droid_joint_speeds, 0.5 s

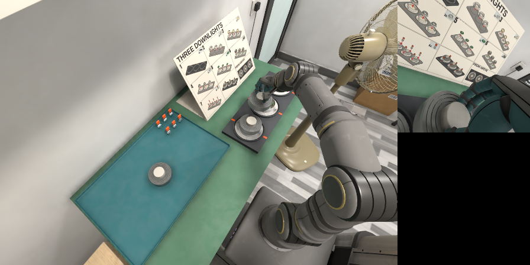R joints 60 -2 6 104 14 43 -22, 350 -327 140, 0 1 -100, 78 -62 -1, 31, tips 12 17 104, 21 61 105, 4 60 105. Torso joints 479. Base. Camera 234 185 688, 34 -38 -86, -80 -60 -5

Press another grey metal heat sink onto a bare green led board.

[0.09, 0.32, -0.07, -0.11, 0.20, -0.17, -0.31, 0.80, 0.000, 0.000, 0.000, 0.000, 0.000, 0.000, 0.000, 0.000, 0.000, 0.000, 0.000, 0.000, 0.000]
